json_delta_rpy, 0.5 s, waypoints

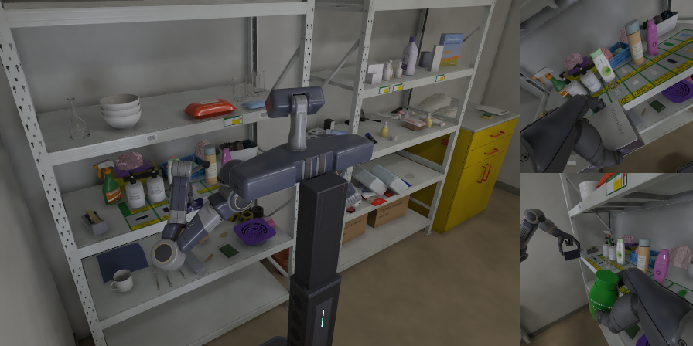R 366 -150 162, -33 64 -69, 75 63 22, 29, tips 15 26 124, 23 69 125, 6 69 125, -10 43 56, -22 42 51. L 378 282 161, 0 -18 -98, -100 0 0, 76, tips 15 -2 124, 24 -94 125, 6 -93 126, -10 -42 60, -22 -40 55. Base. Camera -825 706 942, 74 -48 -47, -54 -84 0

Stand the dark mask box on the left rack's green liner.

{"right": {"position": {"x": -0.3, "y": -2.0, "z": 0.4}, "rotation": {"roll": 0.2, "pitch": 0.0, "yaw": 0.0}, "grip": 0.15, "thumb": {"thumb_x": 2.6, "thumb_y": 24.0, "thumb_z": -8.0}, "index": {"index_x": -1.7, "index_y": -13.4, "index_z": -3.9}, "middle": {"middle_x": -0.3, "middle_y": -10.2, "middle_z": -3.4}, "ring": {"ring_x": -0.1, "ring_y": 0.2, "ring_z": -0.1}, "little": {"little_x": 0.5, "little_y": -0.4, "little_z": 0.3}}, "left": {"position": {"x": -0.3, "y": -1.8, "z": 1.0}, "rotation": {"roll": 0.1, "pitch": 0.0, "yaw": 0.0}, "grip": 0.64, "thumb": {"thumb_x": 0.3, "thumb_y": -5.0, "thumb_z": 0.4}, "index": {"index_x": -0.2, "index_y": 3.8, "index_z": 0.7}, "middle": {"middle_x": -0.1, "middle_y": 2.8, "middle_z": -0.2}, "ring": {"ring_x": -0.1, "ring_y": -0.1, "ring_z": 0.0}, "little": {"little_x": 1.2, "little_y": -0.3, "little_z": -0.6}}, "base": {"forward": 0.0, "left": -0.9, "turn_left": 0.0}}
